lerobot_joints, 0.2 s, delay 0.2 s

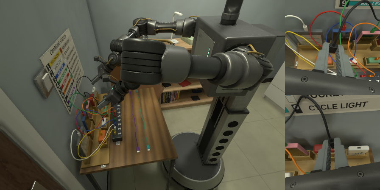R joints 91 16 -104 81 -40 -37 -56, 753 -72 225, 77 16 -61, 29 -95 10, 9. L joints 109 22 -118 116 -71 -44 -1, 628 196 269, 78 8 -62, -1 -99 -14, 15. Torso joints 783. Base. Camera 405 686 728, 4 -77 -63, -100 -2 -4
{"right_j1.pos": 90.9, "right_j2.pos": 16.2, "right_j3.pos": -104.0, "right_j4.pos": 80.7, "right_j5.pos": -40.0, "right_j6.pos": -36.7, "right_j7.pos": -56.4, "right_grip.pos": 8, "left_j1.pos": 109.3, "left_j2.pos": 22.1, "left_j3.pos": -118.4, "left_j4.pos": 115.8, "left_j5.pos": -71.3, "left_j6.pos": -43.6, "left_j7.pos": -0.7, "left_grip.pos": 13, "t1.pos": 783.3, "forward.pos": 0.0, "left.pos": 0.0, "turn_left.pos": 0.0}

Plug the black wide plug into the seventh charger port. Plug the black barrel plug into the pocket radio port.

{"right_j1.pos": 83.4, "right_j2.pos": 11.2, "right_j3.pos": -107.6, "right_j4.pos": 73.1, "right_j5.pos": -23.6, "right_j6.pos": -44.4, "right_j7.pos": -56.9, "right_grip.pos": 0, "left_j1.pos": 110.1, "left_j2.pos": 19.7, "left_j3.pos": -120.6, "left_j4.pos": 115.7, "left_j5.pos": -71.7, "left_j6.pos": -44.5, "left_j7.pos": 5.3, "left_grip.pos": 0, "t1.pos": 783.0, "forward.pos": 0.0, "left.pos": 0.0, "turn_left.pos": 0.0}
